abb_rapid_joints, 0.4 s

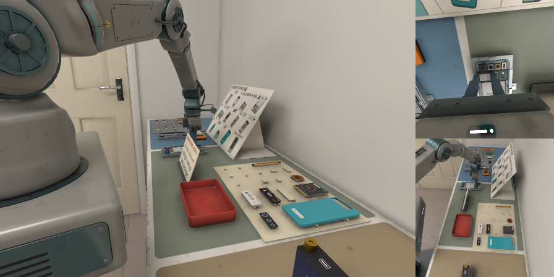R joints -39 69 10 63 -13 49 65, 536 453 31, 0 0 -100, -25 -97 0, 26. Torso joints 601. Base. Camera 148 -350 323, 48 83 -29, 87 -49 1
MoveAbsJ [-38.6,68.8,10.1,62.7,-12.6,49.3,65.1], vmax, fine, tool0;
g_MoveTo 26.4;
Set_torso [600.7];
Set_base [0.0,0.0,0.0];

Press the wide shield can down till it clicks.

MoveAbsJ [-38.5,68.1,10.1,63.1,-12.5,49.7,65.1], vmax, fine, tool0;
Set_base [0.1,0.0,0.0];
